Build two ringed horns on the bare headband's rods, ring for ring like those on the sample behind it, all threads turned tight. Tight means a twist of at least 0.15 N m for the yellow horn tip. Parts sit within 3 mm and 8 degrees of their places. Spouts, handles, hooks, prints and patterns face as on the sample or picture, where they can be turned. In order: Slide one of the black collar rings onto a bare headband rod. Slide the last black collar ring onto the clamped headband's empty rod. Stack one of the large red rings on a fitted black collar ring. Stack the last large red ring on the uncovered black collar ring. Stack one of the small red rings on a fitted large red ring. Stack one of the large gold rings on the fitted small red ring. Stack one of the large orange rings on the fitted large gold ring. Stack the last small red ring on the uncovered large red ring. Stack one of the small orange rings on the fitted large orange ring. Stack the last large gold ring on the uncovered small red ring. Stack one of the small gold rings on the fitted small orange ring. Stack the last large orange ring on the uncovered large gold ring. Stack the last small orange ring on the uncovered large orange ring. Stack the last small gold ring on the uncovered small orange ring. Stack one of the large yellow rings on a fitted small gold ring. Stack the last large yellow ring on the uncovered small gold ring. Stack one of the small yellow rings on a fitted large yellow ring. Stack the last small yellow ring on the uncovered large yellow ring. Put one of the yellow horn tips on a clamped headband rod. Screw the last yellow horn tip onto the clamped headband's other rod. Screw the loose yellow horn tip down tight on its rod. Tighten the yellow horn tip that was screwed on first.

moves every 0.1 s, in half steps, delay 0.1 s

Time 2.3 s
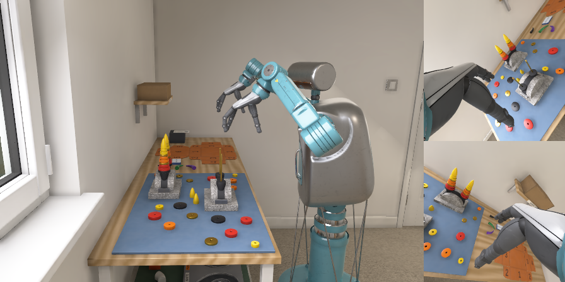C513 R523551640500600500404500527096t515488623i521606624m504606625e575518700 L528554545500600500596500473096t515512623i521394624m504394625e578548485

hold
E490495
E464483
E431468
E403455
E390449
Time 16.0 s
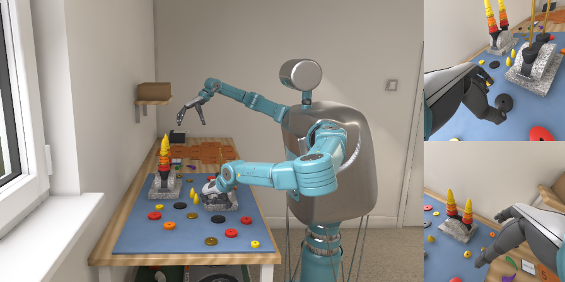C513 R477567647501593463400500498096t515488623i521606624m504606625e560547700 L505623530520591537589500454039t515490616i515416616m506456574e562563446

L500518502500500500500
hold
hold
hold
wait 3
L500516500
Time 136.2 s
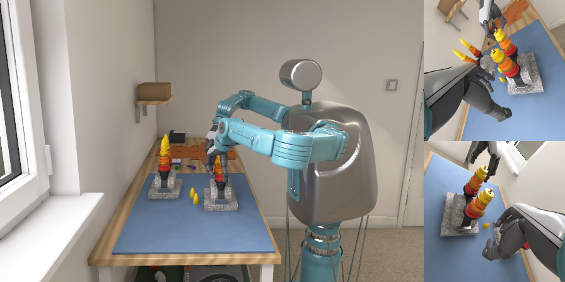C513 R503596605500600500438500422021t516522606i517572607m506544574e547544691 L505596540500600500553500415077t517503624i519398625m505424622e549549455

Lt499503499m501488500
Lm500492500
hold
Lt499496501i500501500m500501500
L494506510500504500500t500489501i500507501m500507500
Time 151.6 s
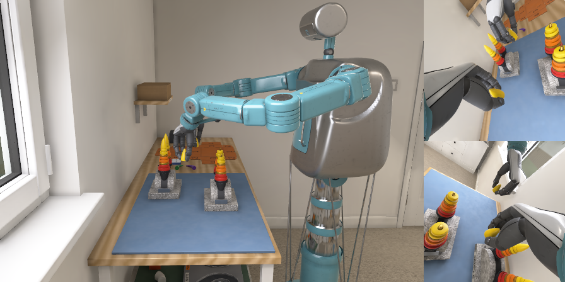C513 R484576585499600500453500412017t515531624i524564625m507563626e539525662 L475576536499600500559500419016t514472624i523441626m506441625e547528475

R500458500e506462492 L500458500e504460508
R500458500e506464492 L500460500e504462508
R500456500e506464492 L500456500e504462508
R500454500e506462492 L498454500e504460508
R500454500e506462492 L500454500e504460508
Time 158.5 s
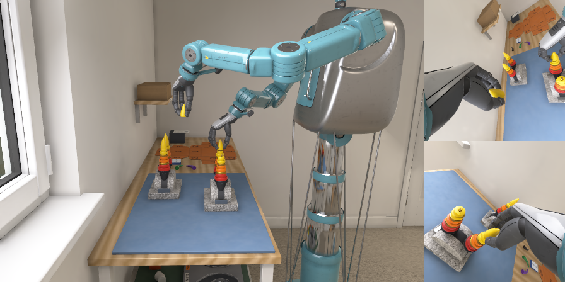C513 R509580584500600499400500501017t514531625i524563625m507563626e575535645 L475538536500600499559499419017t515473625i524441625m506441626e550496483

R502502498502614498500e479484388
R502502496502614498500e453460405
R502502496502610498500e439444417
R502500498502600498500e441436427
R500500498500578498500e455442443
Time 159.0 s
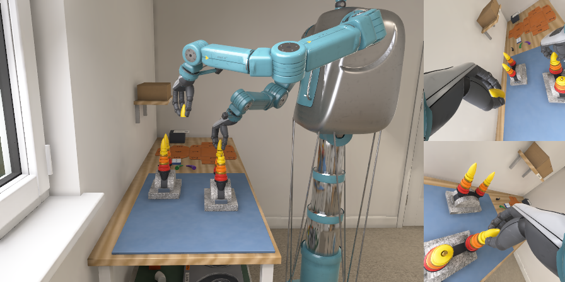C513 R509580584500600499447500585016t514531625i524563625m507563626e569530620 L475538536500600499559499419017t515473625i524441625m506441626e550496483

R500500498500542498500
Rt505516495
R502500498500502500500
hold
hold
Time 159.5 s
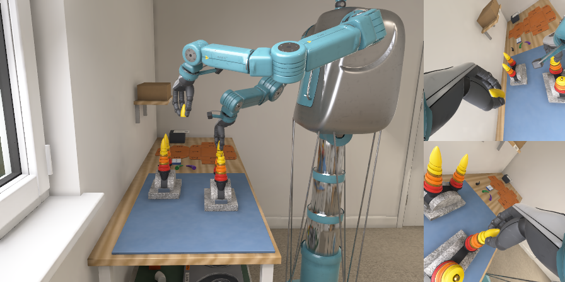C513 R509580584499600500480500598017t515531625i524563625m507563626e563522612 L475538536500600499559499419017t515473625i524441625m506441626e550496483

R500500498500498498500t503513496i499492497m500493497
R500500498500496498500t501506499i499497499m500497499e492494506
R500500500498488498500t500499500i500501500m500501500e490498522
R498500500496474500500m500501500e488502540
R498498500494440498500t500498500i500501500m500502500e479502580
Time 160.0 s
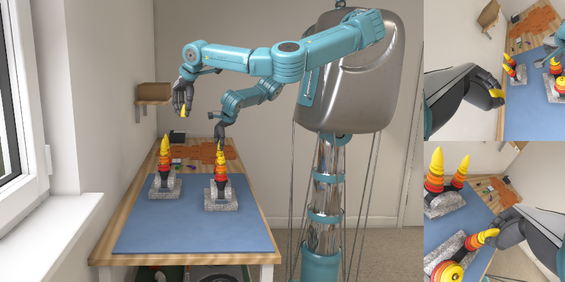C513 R509580584500600500477500597018t516531625i524564625m507563626e562522614 L475538536500600500559499419017t515473625i524441625m506441626e550495483

R498500502492408494500t500498500i500502500m500502500e477500612 Lt500490497i498507497m501503499
R500502504492390492500t500496500i500504500m500503500
R500500504492386490500i500503500m500503500
R498498502494386488500i500501500
R496498500496386488500m500500499
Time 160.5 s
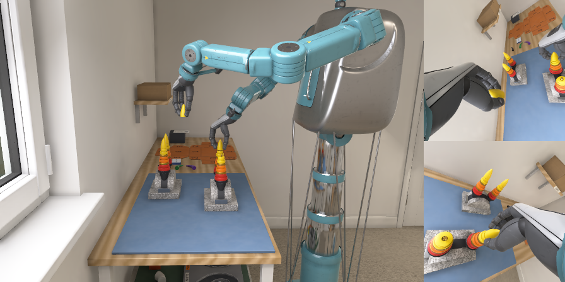C513 R509580584507600496416508553026t515527625i524568626m506568626e558522639 L475538536500600500559499419017t514473624i523441625m507441626e550496483

R496500498498386486500
R496498498500388486500
R496498498502388488500e476452534
R496498496504386490500
R498498496506386490500 Lt502490498i499507498
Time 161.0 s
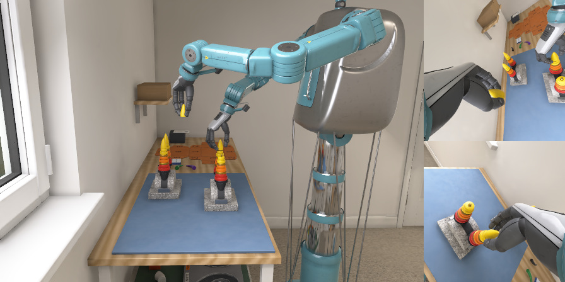C513 R509579584517598509412520457027t515526625i524568626m506568625e554513655 L475538536500600500559499419017t514473624i523441625m507441626e550496483

R500498494508388492500
R500498494506388496500
R502498496504386498500
R506500500502386500500
R506498500500386500500
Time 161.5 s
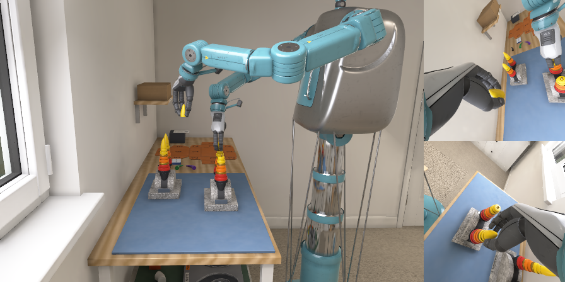C513 R509579583503596527490528404027t515526625i524568626m506568625e548505648 L475538536500600499559499419017t515473624i524441625m507441626e550496483

R506500502500386500500
R506500502500386500500
R506500504500386500500e491486442
R504500504500386500500
R502500506500386502500
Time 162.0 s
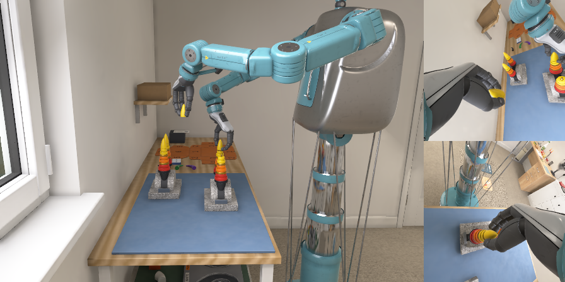C513 R510579583479596517576527441027t515526625i524568626m506568625e545503635 L475538536500600499559499419017t515473624i524441625m507441626e550496483

R502500506500386502500
R500500506500388502500
R500500504502390500500e496484474
R498500506502398500500
R496498504500414500500
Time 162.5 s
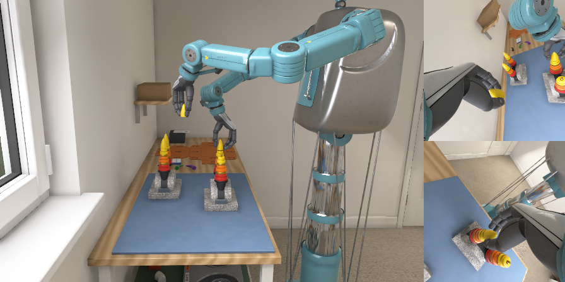C513 R510579584474596490590528533027t515526625i524568626m506568625e544501625 L475538536500600499559499419017t515473624i524441625m507441626e550496483

R498500502500448500500
R500500502
hold
R500500500
hold
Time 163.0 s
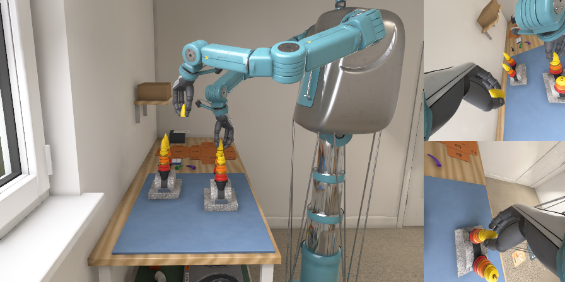C513 R510579584480596481570528566027t515526625i524568626m506568625e544499625 L475538536500600500559499419017t515473624i524441625m507441626e550496483

Rt500506500i500494500m500496500
hold
R500500500500502500500t500506500i500494500m500495500 Lt503490498
Rt500500499i500499499m500495500
R500500500500508500500i500499499m500495500
R500502498500520500500t500506498i499496499m500500499
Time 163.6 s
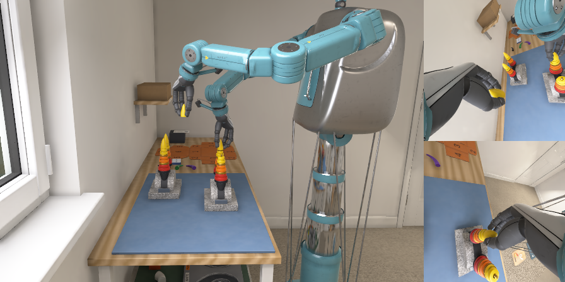C513 R510579584479596481570528565020t515529625i524564626m506563625e544499625 L475538536500600500559499419017t516473624i524440625m507441626e550496483

R500502496500546500500t501513497i499494499m500498498
R502500494498582500500t501516497i499493499m500496498
R502500494498608500500t502513497e500506512
R502502492500616500500t502513497i499492498m499494498 Lt500490498m499503499
R500502492500616500500t502515495m499493497
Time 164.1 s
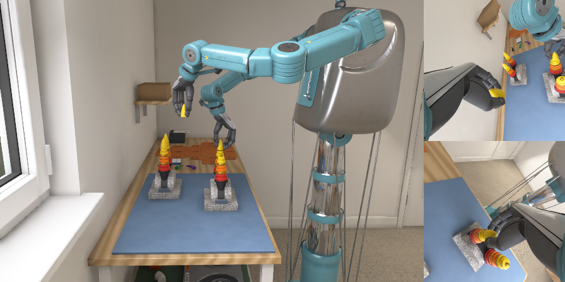C513 R510579584473596494594528520018t515530625i524563626m507563625e544501626 L475538536500600500559499419017t516473624i524440625m507441626e550496483

R498502492498616500500t502516495i498491497
R498502494498618500500t503518495m500493497
R496502494500618500500e505508560
R494502496500618500500
R494500498500616500500
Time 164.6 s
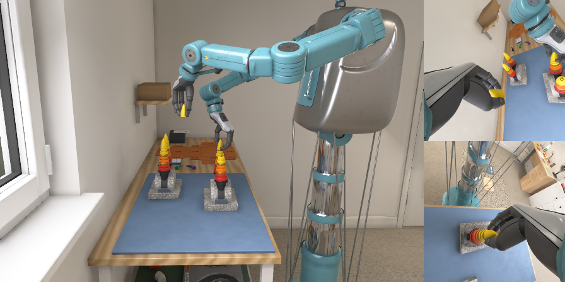C513 R509579583481596521564528428017t515530625i524562626m506562625e545504637 L475538537500600500559499419017t515473624i524440625m506441626e550496483

R494502498498616500500
R494502500498614500500
R494502502500612500500e508500538
R496502502500612500500
R496502502500614500500
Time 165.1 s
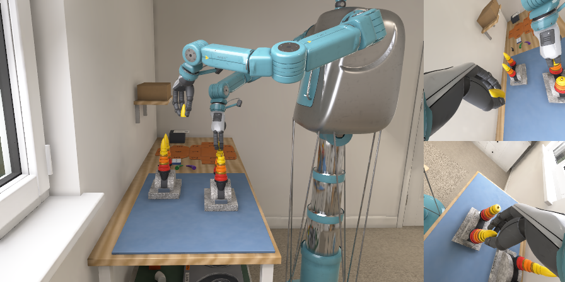C513 R509579583508596526472528408017t515531625i524562626m506562625e548505650 L475538537500600500559499419017t515473624i524440625m506441626e550496483

R496502504500616500500
R498502504500616500500
R498502506500618500500
R500502506500618500500e512528472
R500502506500618500500
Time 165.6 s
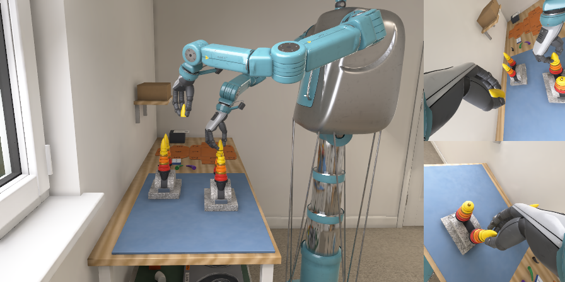C513 R509579584527596506407527477017t514531625i524562626m506562625e551511651 L475538536500600499559499419017t515473624i524440625m506441626e550496483

R502502506500618498500
R504502506502620498500e509524444
R504502504502618498500
R506502502502618498500
R506502502500614500500t505518494
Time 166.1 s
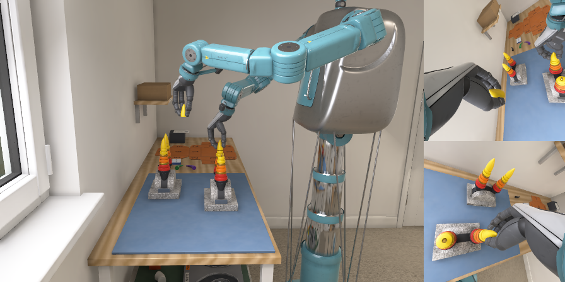C513 R509579584519596479434528569017t514530625i524562626m506563625e554517639 L475538536500600499559499419017t515473624i524440625m506441626e550496483

R506502502500604500500e509508446
R506502500502580498500
R504502500502544498500
Lt500490498
hold
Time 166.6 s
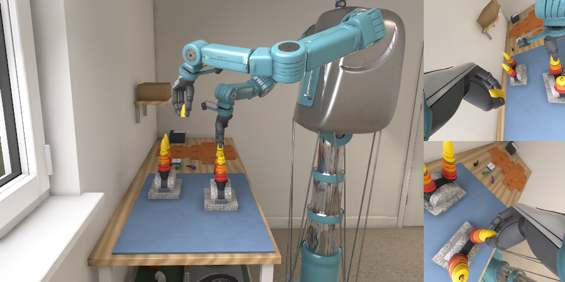C513 R509579584499596473501527596017t515531625i524562626m506563625e556519628 L475538536500600500559499419017t515473624i524440625m506441626e550495483

hold
Rt502511497i499494498m500496498
R500502500500496498500t500502500i500499500m500499500
R500502500500488498500t500499500i500501500m500501500
R498500500498472500500t500499500i500502500m500502500
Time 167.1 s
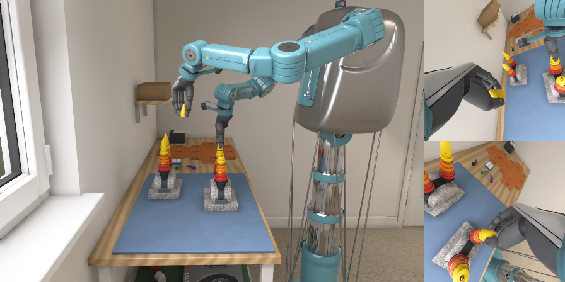C513 R509579584499596473501527596018t515530625i525562626m506562625e556519627 L475538536500600500559499419017t514473625i524441625m506441626e550495483

R496500500498438500500t500498500i500502500m500503500
R494500498500404500500t500498500i500502500m500503500
R494500498500388500500t500496500i500503500m500504500e485484560
R494500496500384500500i500503499
R496500496500384500500t500499499m500501500
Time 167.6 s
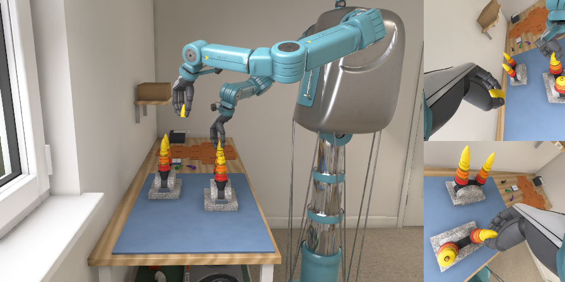C513 R509579584516596477445528579024t515527625i525566626m506566625e555518636 L475538536500600500559499419017t514473625i524441625m506441626e550496483

R498500494500384500500i499501500e489474554
R498500494500384500500
R498500494500382500500
R500500494498382500500
R502500496498384498500e486468524
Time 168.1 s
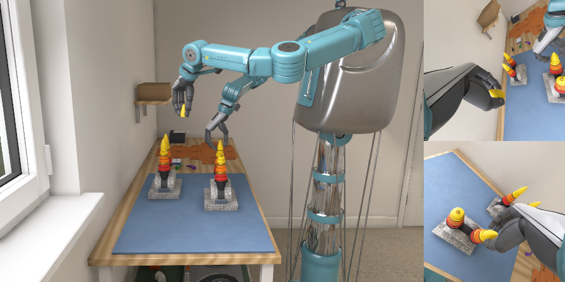C513 R509579584527596503404527492027t516526624i524568626m506567625e552512649 L475538536500600500559499419017t514473625i524441625m506441626e550496483

R502500496500384500500
R502498494500384500500
R504498496500386500500
R504500496500388500500
R506500498500386500500
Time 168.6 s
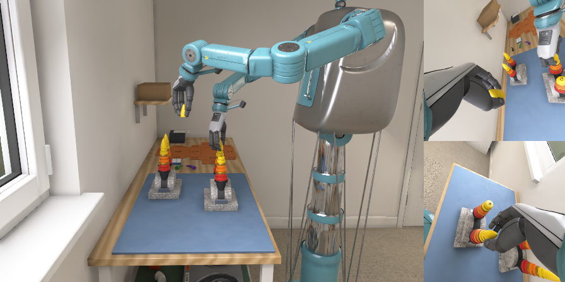C513 R509579583512596525459528413027t515526624i524568626m506567625e548505651 L475538536500600499559499419017t514473625i524441625m506441626e550496483

R508500500500384500500
R506500502500382500500
R506500502500382500500
R506500502500382500500
R504500504500382500500e491484438
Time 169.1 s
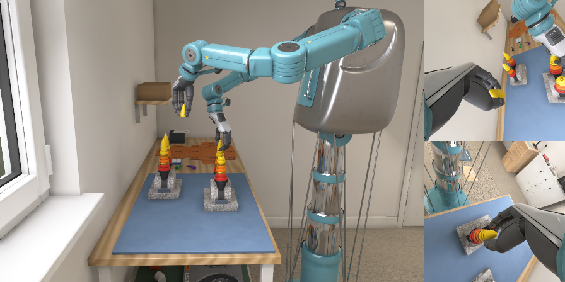C513 R509579583485596523553528420027t515526624i524568626m506567625e546504640 L475538536500600499559499419017t514473625i524441625m506441626e550496483

R504500506500382500500
R502500506500382500500
R500500506500382502500
R500500506500384502500
R498500506500394500500e496484482
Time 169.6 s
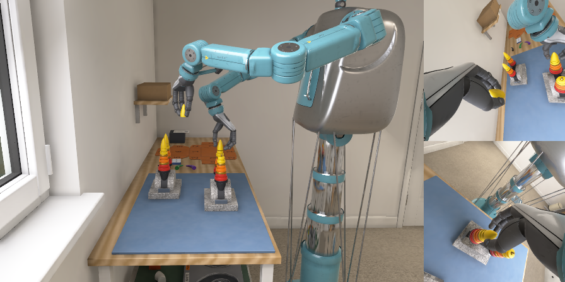C513 R510579584472596498596528507027t515526624i524568626m506567625e544501626 L475538536500600499559499419017t514473625i524441625m506441626e550496483

R498500504502408500500
R498500502502442500500
R500500500500478500500
hold
hold
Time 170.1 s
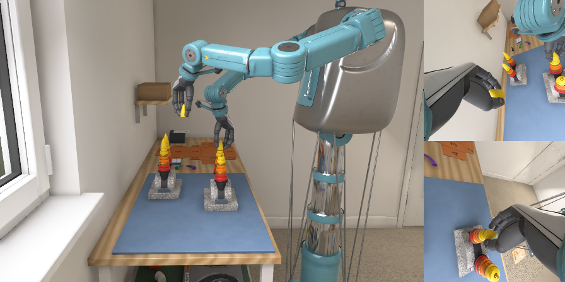C513 R510579584479596482572527564027t515526624i524568626m506567625e544499624 L475538536500600500559499419017t514473625i524441625m506441626e550495483

hold
Rt500504501i500494500m500496501
R500500500500502500500
Rt500504500i500494500m500496500
R500500500500504500500t500503500i500499500m500494500
R500500500500514500500t500501499
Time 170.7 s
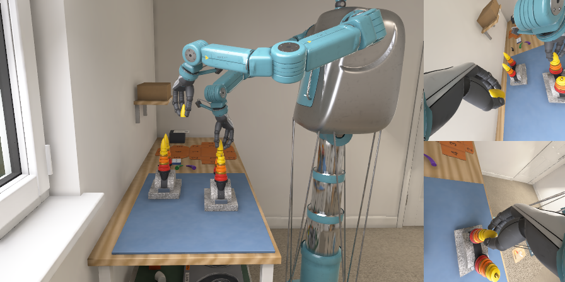C513 R510579584479596482573528563021t516528625i524564626m506564626e544499624 L475538536500600500559499419017t514473625i524441625m506441626e550495483

R502502498500532500500t500503499i500497499m500499499
R502502496500566500500t500509498i499494499m500498498
R500500494500600500500t501514496i499493498m500496497
R500500494500618500500t502513497e502510522
R500500494500620500500t503512497i499493498m500495498
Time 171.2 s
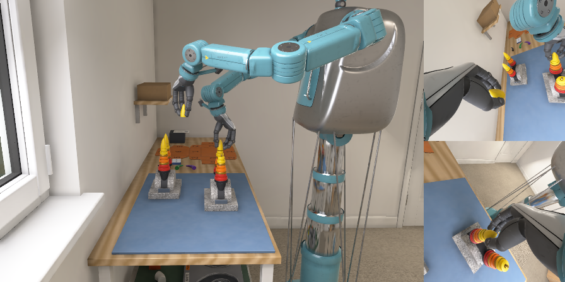C513 R510579584473596493593528525018t514530624i524562626m506563625e545501625 L475538536500600500559499419017t514473625i524441625m506441626e550495483

R498500494500620500500t504512497m500494498
R496500494498622500500e503510558
R496500496498622500500t504513497i498493498m500494498
R496500496500620500500t504515496i498492497m500493497 Lt502490498m500504498
R494502498500620500500t504516495i498491497m499492497e507504562
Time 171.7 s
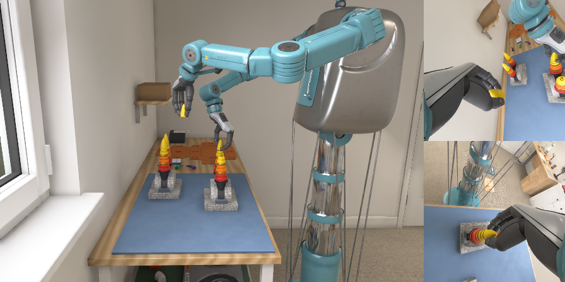C513 R509579583481596520565528429017t514530624i525562626m506562625e545503637 L475537536500600500559499419017t514473625i524441625m506441626e550495483

R494502500500622500500
R496500500500620500500t504517495
R496500502500616500500m500493497e520520538
R496502502500616500500
R496500504500616500500
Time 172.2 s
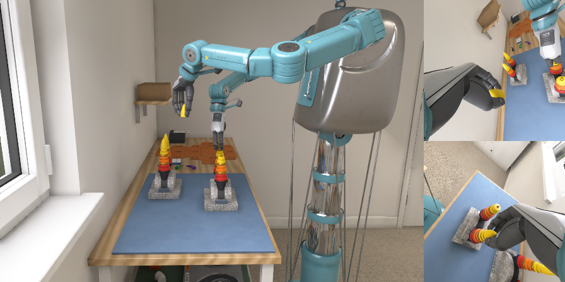C513 R509579583509596526470528409017t515530624i525561625m506562625e548505650 L475538536500600500559499419017t515473625i524441625m506442625e550495483

R498500504500618500500
R498502504500620500500
R500502504500622500500
R500500504500622500500
R502500504502622500500e511528456
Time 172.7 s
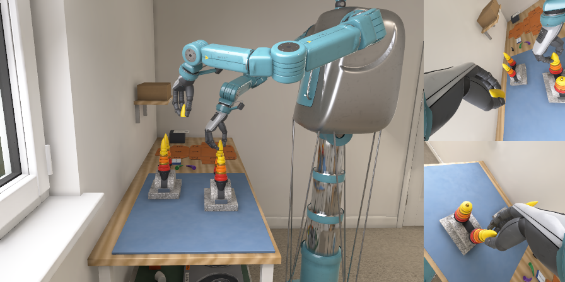C513 R509579584527596504406527482017t515530624i525561625m506562625e553513650 L475538537500600499559499419017t515473625i524441625m506442625e550495483

R504500504502622498500e503516450
R504500504502622498500
R504500502502622500500
R506500502500622500500e509516434
R506500500500622500500
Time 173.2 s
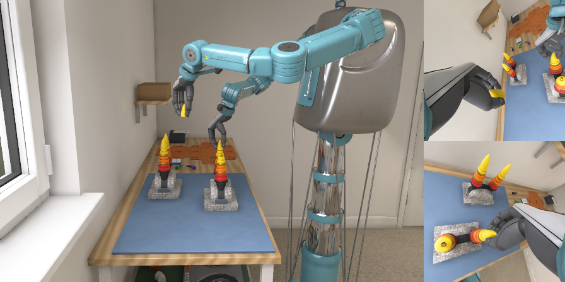C513 R509579585517596478440528575017t514530624i525561625m506562625e555519638 L475538536500600499559499419017t515473625i524441625m506442625e550495483

R506500500500612498500
R506500498502598498500t506517495e503498450
R504500498502564498500
hold
R500500500500506500500 Lt500489497i499506498m500502499
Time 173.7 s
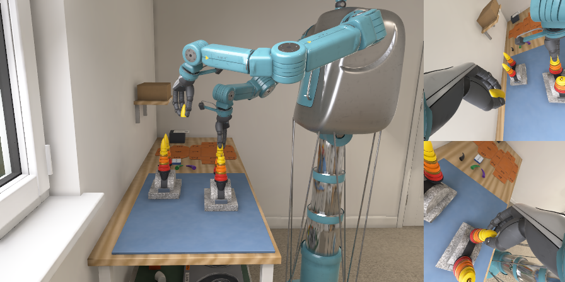C513 R510579584494596473520528594017t515530624i525562626m506562625e556520625 L475538536500600499559499419017t515473625i524441625m506442625e550496483

hold
hold
R498500500500498498500t503510497i498494498m500496498
R498500500500496498500t500502500i500499500m500499500
R498500500500486500500t500499500i500501500m500501500
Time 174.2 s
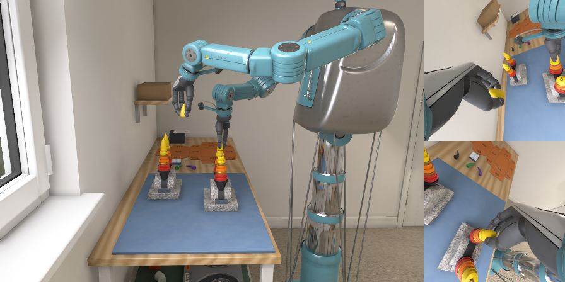C513 R510579584493596473523528593017t515530624i525562626m506562625e557520625 L475537536500600500559499419017t514472624i524440625m506441625e550496483

R498500500500470500500t500499500i500501500m500502500
R496500500500434500500t501498500i500502500m500503500e494494532
R494500500500400500500t500498500i500502500m500503500
R494500498500380500500t500496500i500504500m500504500
R496502498500376498500t500498500m500502500e487484564
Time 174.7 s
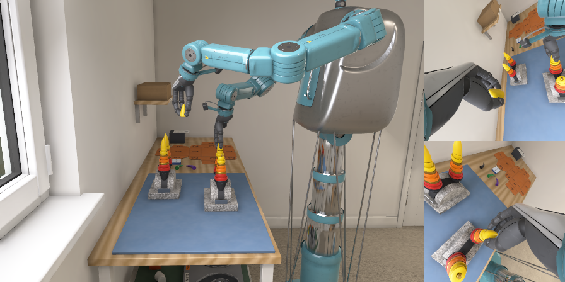C513 R509579584505596473481528594022t515527625i525565626m506565625e555519631 L475537536500600500559499419017t514472624i524440625m506441625e550495483

R496500496500378500500i499502500 Lt502490498i499507498m500504499
R496500496500378500500m501500500
R496500494500378500500e487472554
R498500494500378500500
R500498494500378500500
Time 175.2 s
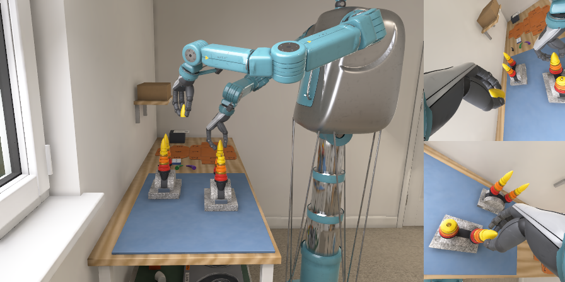C513 R509580584526596493407528525027t515525625i524568626m506567625e552514646 L475538536500600500559499419017t515473624i524441625m506441626e550495483

R502500494500378500500
R502500494500380500500e484468516
R502500496500382500500
R502498494500386500500
R504500496500388500500e482476480
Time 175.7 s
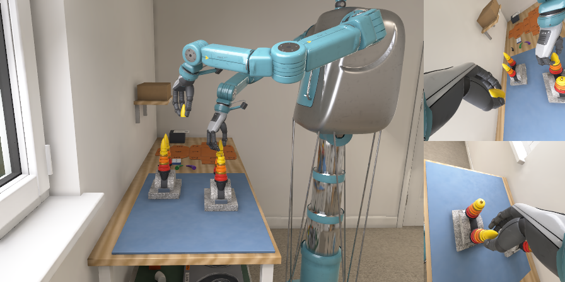C513 R509580584519596520434528430027t515525625i524568626m507567625e549506652 L475538536500600500559499419017t515473624i524441625m506441626e550496483

R504500498500388500500
R504498500500388500500
R508500498500384498500
R508500500500380500500
R508500502500378500500
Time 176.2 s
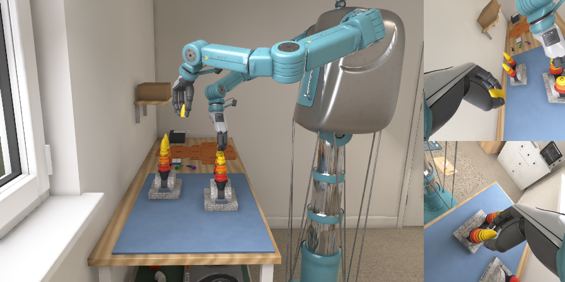C513 R509579583493596527524528407027t515525625i524568626m507567625e546503644 L475538536500600499559499419017t515473624i524441625m506441626e550496483

R506500504500376500500
R504500504500376500500e493486436
R502500506500376500500
R500498506500378500500
R500500508500378500500
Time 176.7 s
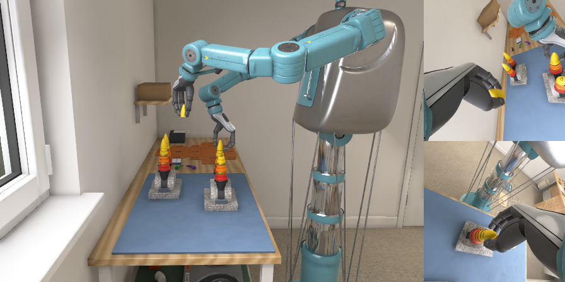C513 R510579584473596506594527479027t515525625i524568626m507567625e544501629 L475538536500600499559499419017t515473624i524441625m506441626e550496483

R498500508500384502500e496486480
R498500506500396502500e494484492
R498500504502424500500
R500500500502462500500
hold
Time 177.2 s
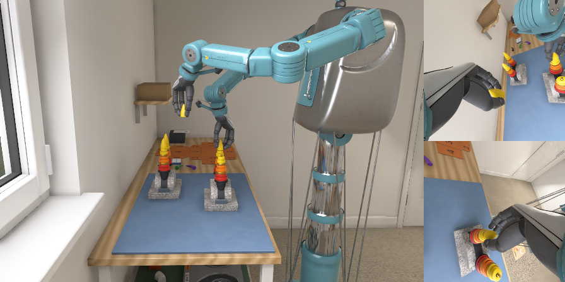C513 R510579584479596482572528564027t515525625i524568626m507567625e544498624 L475538536500600499559499419017t515473624i524441625m506441626e550495483

hold
hold
Rt500506499i500493499m500495500
R500502500498502500500
Rt500506500i500494500m500495500
R500500500500504500500t500499500i499500500m500495500
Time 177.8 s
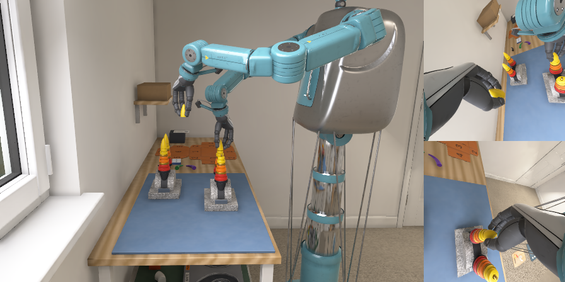C513 R510579584480596481569528567020t515529624i524563625m507564625e544498624 L475538536500600500559499419017t515473624i524441625m506441626e550495483

R500500500500514500500t500503499i499498499m500499499
R500500498500532500500t501509497i499496498m500497498
R500500496500568500500t501512497i499495499m499496498
R502500494500600500500
R502500494500616500500t502510498i499494499e500508518
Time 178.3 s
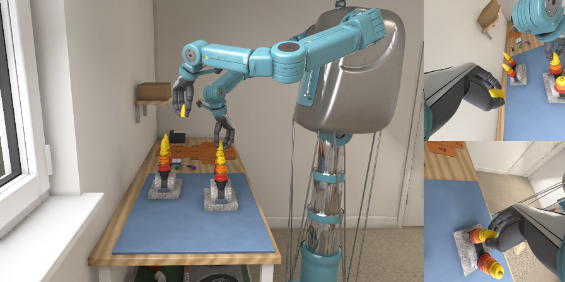C513 R510579584476596486584528547018t514530624i524563625m507563625e544499624 L475538536500600500559499419017t515473624i524441625m506441626e550495483

R500502494500620500500m500495498
R498500494500622500500t502511497
R496500494498622500500t503512497i499494498m500495498
R496502496498620500500t503514496i499493498m500494498e503508562
R494500496500620500500i499493497 Lt503490498m500504498
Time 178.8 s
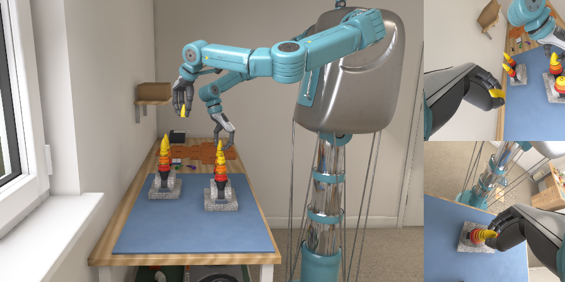C513 R510579583476596515581528449017t514530624i524562626m506562625e545502633 L475538536500600500559499419017t515473624i524441625m506441626e550496483

R494500498500622500500t502515496
R494502500500622500500
R494502500498618500500
R496502502500612500500
R496500502500610498500
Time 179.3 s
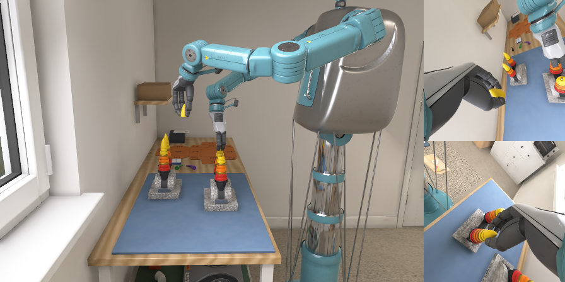C513 R509579583501596528494528404017t514530624i524562625m506562625e547504648 L475538536500600500559499419017t516473625i524441625m506441625e550495483

R496502504500610498500
R496502504500614500500 Lt500490497
R498502504500618500500
R498502506500622500500
R500502506500622498500e510528474
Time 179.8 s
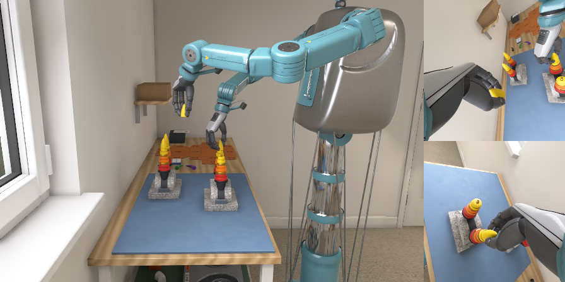C513 R509579584524596513416527453017t514530624i524562625m506562625e550507652 L475538536500600500559499419017t516473624i524441625m506441625e550495483

R500500506500624498500
R502500506500624500500
R504500504502622500500e509526446
R504502504502622498500t504514496m500493497
R504500502500622498500
